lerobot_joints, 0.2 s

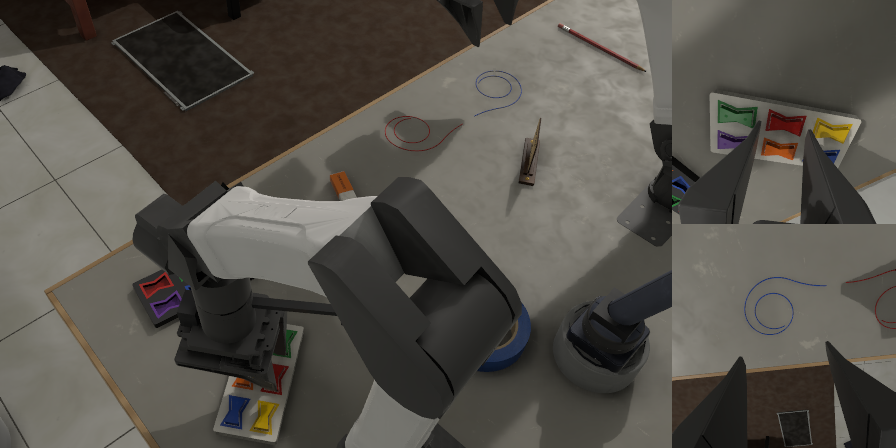R joints 1 30 69 85 90 2, 401 -295 112, -8 0 -100, 2 100 0, 75. L joints -5 -7 131 56 90 30, 246 293 37, 0 0 -100, -56 83 0, 42. Camera -67 511 771, 44 -44 -78, -71 -71 0
{"right_j1.pos": 0.5, "right_j2.pos": 30.3, "right_j3.pos": 69.1, "right_j4.pos": 85.4, "right_j5.pos": 89.7, "right_j6.pos": 1.6, "right_grip.pos": 100, "left_j1.pos": -4.6, "left_j2.pos": -7.4, "left_j3.pos": 131.1, "left_j4.pos": 56.4, "left_j5.pos": 90.0, "left_j6.pos": 29.5, "left_grip.pos": 56}

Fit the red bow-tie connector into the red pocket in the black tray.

{"right_j1.pos": 0.5, "right_j2.pos": 30.3, "right_j3.pos": 69.1, "right_j4.pos": 85.4, "right_j5.pos": 89.7, "right_j6.pos": 1.6, "right_grip.pos": 100, "left_j1.pos": -4.9, "left_j2.pos": -7.2, "left_j3.pos": 132.4, "left_j4.pos": 54.4, "left_j5.pos": 90.3, "left_j6.pos": 29.5, "left_grip.pos": 56}
